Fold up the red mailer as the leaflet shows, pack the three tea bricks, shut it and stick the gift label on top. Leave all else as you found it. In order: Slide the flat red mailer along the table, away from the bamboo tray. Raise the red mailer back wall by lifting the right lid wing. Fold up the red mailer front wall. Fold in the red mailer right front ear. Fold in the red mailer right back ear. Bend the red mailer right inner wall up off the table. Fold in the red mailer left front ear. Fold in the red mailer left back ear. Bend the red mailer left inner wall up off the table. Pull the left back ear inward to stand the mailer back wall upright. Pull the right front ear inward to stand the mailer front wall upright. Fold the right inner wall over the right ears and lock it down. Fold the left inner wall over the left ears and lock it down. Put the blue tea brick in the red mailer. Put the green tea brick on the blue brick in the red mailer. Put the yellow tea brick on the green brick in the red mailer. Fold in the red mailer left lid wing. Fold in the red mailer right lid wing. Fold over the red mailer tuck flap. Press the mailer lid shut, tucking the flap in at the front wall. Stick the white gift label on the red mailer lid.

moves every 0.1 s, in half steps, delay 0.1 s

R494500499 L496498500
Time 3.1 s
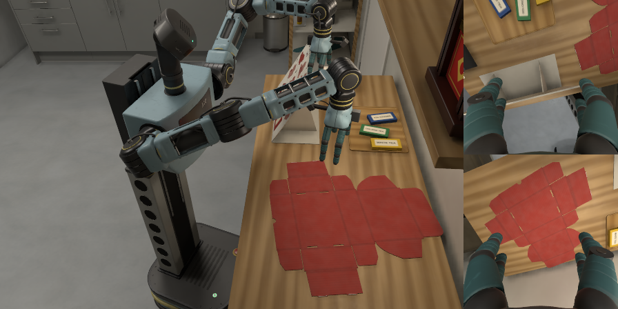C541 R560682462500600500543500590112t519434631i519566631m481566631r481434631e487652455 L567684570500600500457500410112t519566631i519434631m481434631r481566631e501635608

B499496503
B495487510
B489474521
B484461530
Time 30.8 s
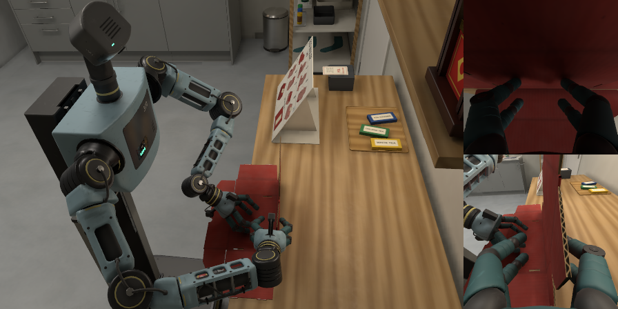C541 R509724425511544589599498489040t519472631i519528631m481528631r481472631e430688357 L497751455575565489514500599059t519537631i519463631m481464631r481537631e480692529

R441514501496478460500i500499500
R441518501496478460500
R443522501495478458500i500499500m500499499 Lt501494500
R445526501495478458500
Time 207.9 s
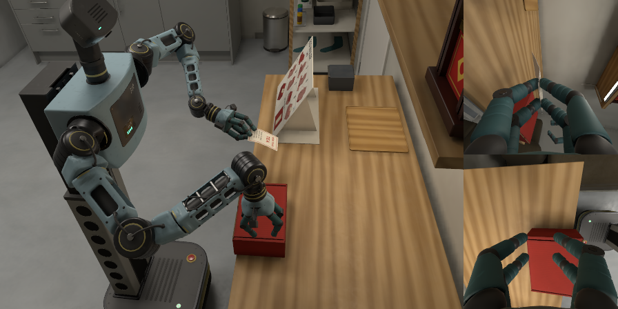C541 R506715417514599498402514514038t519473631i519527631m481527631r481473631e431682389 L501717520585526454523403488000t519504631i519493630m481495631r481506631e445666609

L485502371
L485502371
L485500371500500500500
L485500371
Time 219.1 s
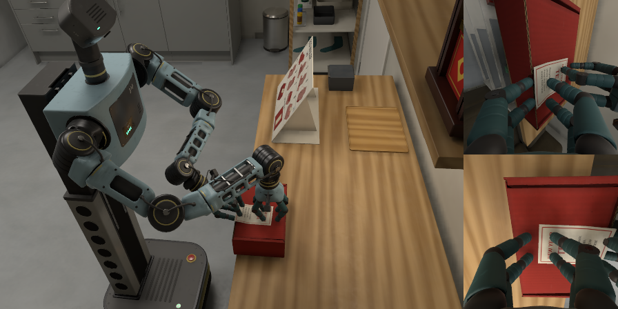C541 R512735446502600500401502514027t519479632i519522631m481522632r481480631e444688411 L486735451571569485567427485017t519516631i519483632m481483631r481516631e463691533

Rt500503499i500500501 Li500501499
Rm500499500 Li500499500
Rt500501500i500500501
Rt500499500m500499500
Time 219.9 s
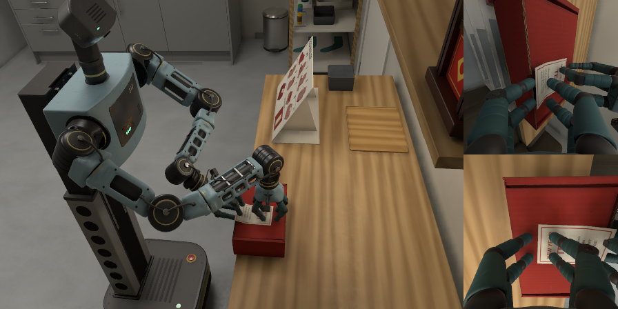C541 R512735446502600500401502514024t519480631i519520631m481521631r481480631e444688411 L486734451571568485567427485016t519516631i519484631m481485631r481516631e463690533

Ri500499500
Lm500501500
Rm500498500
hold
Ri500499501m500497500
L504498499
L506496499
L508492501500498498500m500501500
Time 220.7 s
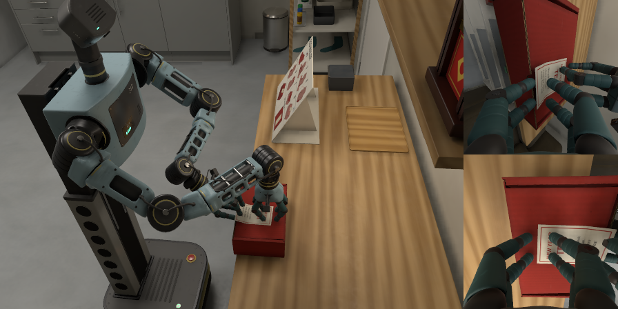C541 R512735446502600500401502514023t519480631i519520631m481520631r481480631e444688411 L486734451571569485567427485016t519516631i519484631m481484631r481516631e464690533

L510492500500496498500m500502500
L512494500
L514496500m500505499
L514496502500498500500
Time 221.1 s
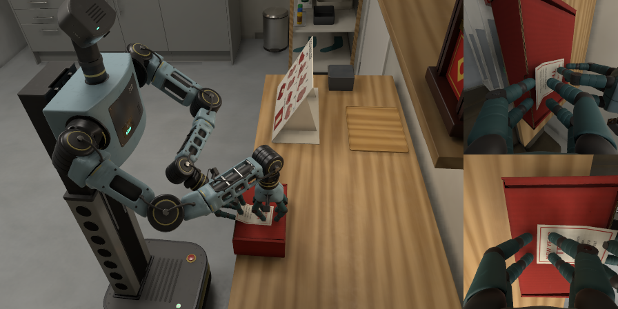C541 R512735446502600500401502514022t519480631i519519631m481519631r481480631e444688411 L487733451572568486567427486016t519516631i519484631m481480632r481516631e464690533

L514496502m500508498
Ri500502501r500501500 L512498502m500509498
Ri500503501 Lm500511498
Ri500504501m500501501 Lm500512497
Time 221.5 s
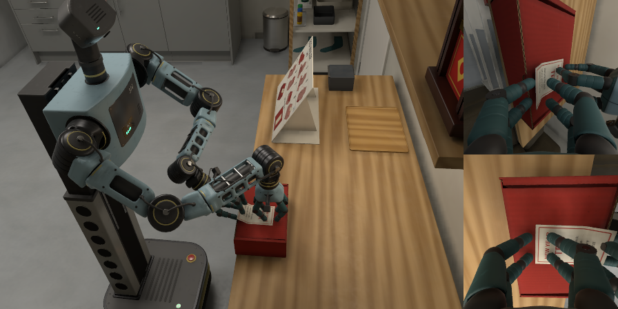C541 R512735446503600500401503514020t519480631i519517631m481517631r481480631e444688411 L488733451571569486567427486016t519516631i519484631m481478632r481516631e464690533

Rm500502501 Lm500513497
Ri500505501 Lm500514496
Ri500506502m500503501r500502500 Lm500515496
Ri500507502 L506500501500500498500m500516495
Rm500504501 L506498501500506498500m500517495
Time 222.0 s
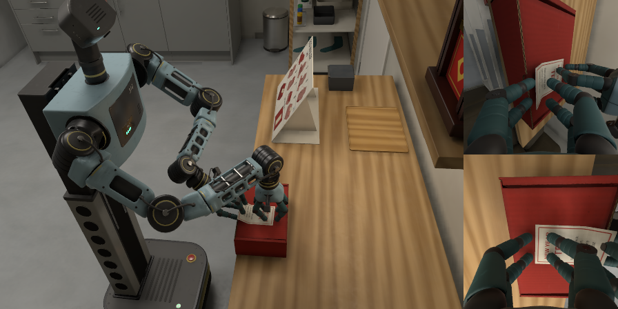C541 R513735446503600500401503514020t519480631i519517630m481517631r481480631e444688411 L488733451571569486568428486016t519516631i519484631m481479632r481516631e464690533

Rt500500501i500508503 L505498503500510498500m500518494
Rm500505502 L503496504500514498500m500518494
Ri500509503 L502496502500514498500m500518494
L500494502500514498500
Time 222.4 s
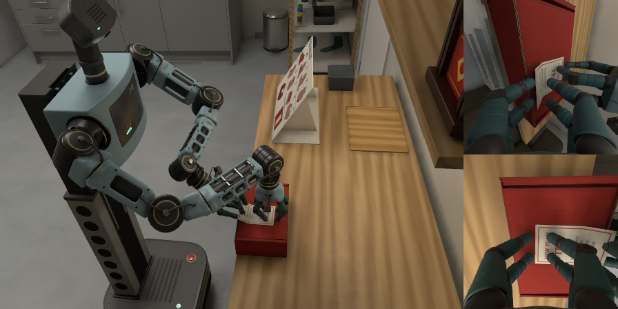C541 R513735446503600500401503514020t519481631i519517631m481518631r481481631e444688411 L489732451570569481566427481016t519516631i519484631m481492629r481516631e465689536

Ri500510502m500506501r500499500 L498498500m500496501
Rr500499500 L500498500498500500500m500489504
Ri500510502 L504500499500494500500
Ri500510502m500506502 L506500499500488500500m500493502
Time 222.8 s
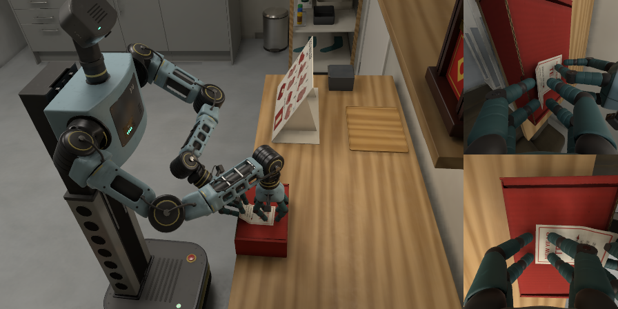C541 R513735446503600500401503514021t519481631i519518631m481519631r481481631e444688411 L489732451570568479566427480016t519516631i519484631m481488630r481516631e466689536

Ri500510502 L508500499500488500500m500496501
Ri500510502 L508500499500488500500
Ri500510502m500506502 L506500499500490500500
hold
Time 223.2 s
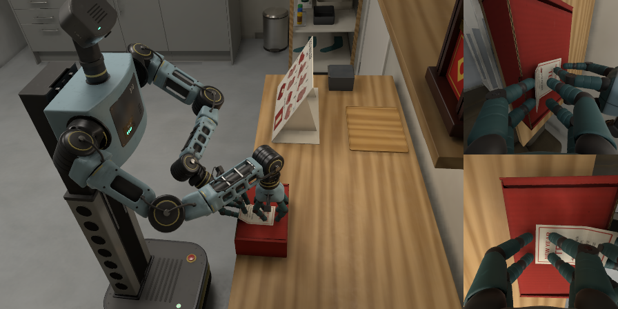C541 R513735446503600500401503514023t519481631i519520631m481519631r481480631e444688411 L490732451571569484567427485016t519516631i519484631m481484631r481516631e465689534

Rt500499500 L500498500
hold
hold
Rm500507502
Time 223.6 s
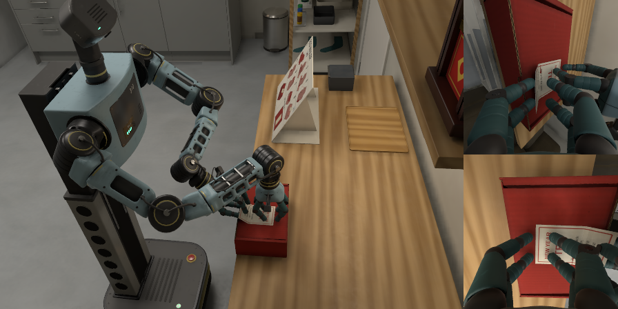C541 R513735446503600500401503514023t519481631i519520631m481519631r481480631e444688411 L490732451571568485567427486016t519516631i519484631m481484631r481516631e465689533

Rt500499500i500509503
hold
Ri500508503
hold
Rm500508502
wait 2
L498500500t500495500i500504500m500505500r500495500
L496502501
L494504501t500495500i500504500m500505500
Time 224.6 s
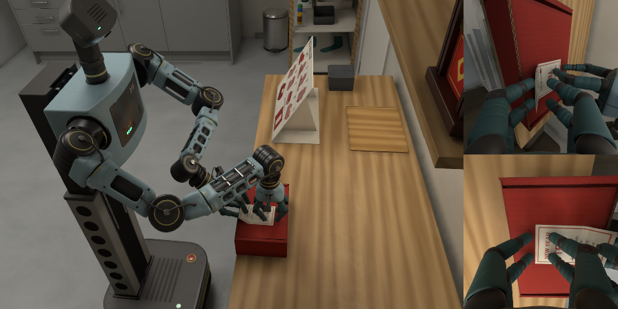C541 R513735446502600500401502514023t519480631i519520631m481520631r481480631e444688411 L490732451571568485567427486013t519514631i519485631m481486631r481514631e465689533

Lt500495500i500504500m500505500r500495500
Rm500507502 L496504501t500495500i500504500m500505500r500495500
L496504501t500495500i500504500m500505500r500495500
Lt500495500i500504500m500505500r500495500
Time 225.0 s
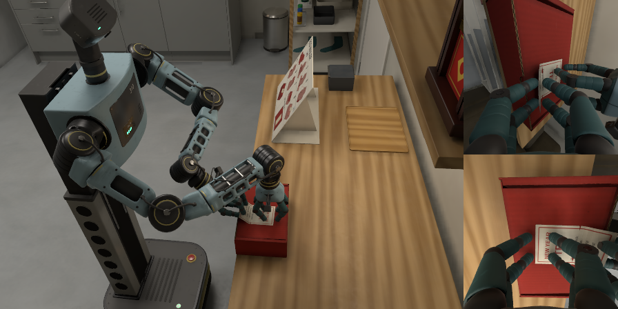C541 R513735446502600500401502514024t519480631i519520631m481520631r481480631e444688411 L490733451571568485567427486002t519508631i519490631m481491631r481509631e464689533

Li500504500m500504500
Lt500499500i500501500m500501500r500499500
Lt500496497i500506497m500507496r500493496
Lt500492495i500512494m500513493r500487493
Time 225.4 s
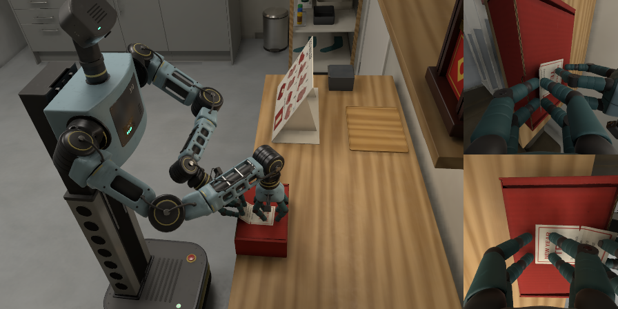C541 R513735446502600500401502514024t519480631i519520631m481520631r481480631e444688411 L489733451571568485567427486000t519506632i519492631m481493632r481507632e464689533

Lt500489494i500516492m500517491r500484491
R496504499
R495490497 Li500514493
R494482487m500506502
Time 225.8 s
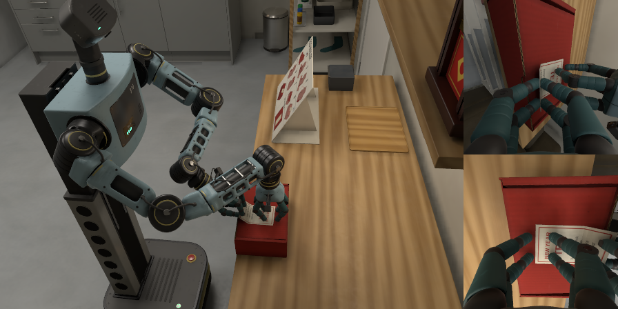C541 R513735446502600500401502514024t519480631i519520632m481521632r481480631e444688411 L490733451571568485567427486000t519505630i519493630m481494631r481506630e464690533

R492480473m500503501
R491484457i500497499m500496499
R490492441i500493498m500494498
R489498433
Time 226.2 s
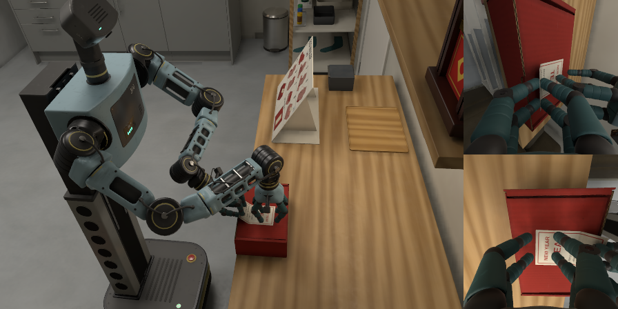C541 R512733441503600500401503514030t519480631i519526633m481524633r481480631e442687406 L490733451571568485567427486000t519505630i519493630m481494631r481505630e464689534

R490504435
R492510449i500498499
R495518466
R495520483 L498496502500500498500
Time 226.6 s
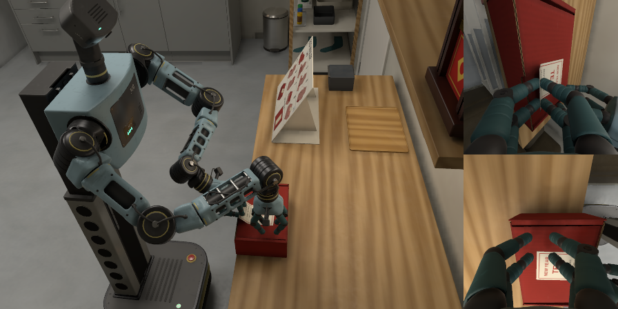C541 R511734431503600500401503514024t519480631i519520631m481520631r481480631e439687401 L490733450571569485567427485000t519505630i519493630m481494631r481505630e464689534

L500490502499500496500
L502484502497500492500
L504482501499498492500
L504482501499498492500
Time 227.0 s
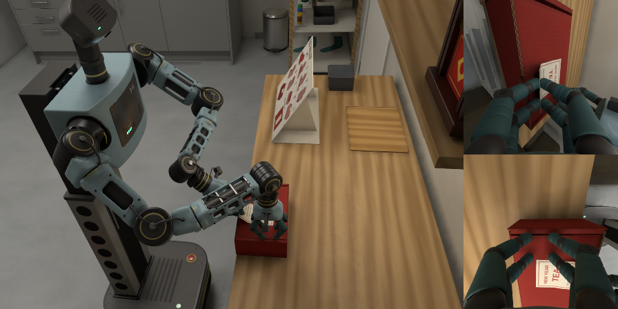C541 R510735429503600500401503514022t519480631i519518630m481520631r481480631e438687400 L490731450573566485565425486000t519505630i519493630m481494631r481505630e465689533

L504482501499500492500
Rt500501500i500502502 L504484501
L502490502499500496500
hold
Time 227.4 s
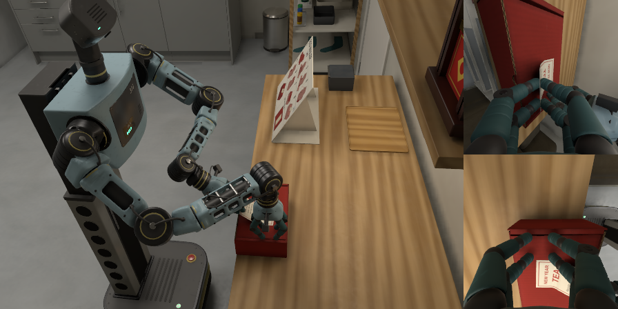C541 R510735429502600500401502514022t519480631i519519630m481520631r481480631e438687400 L491728450576563484562423487000t519505630i519493630m481494631r481505630e465688533

Ri500502502
hold
Ri500503502
hold
L500492500500500498500
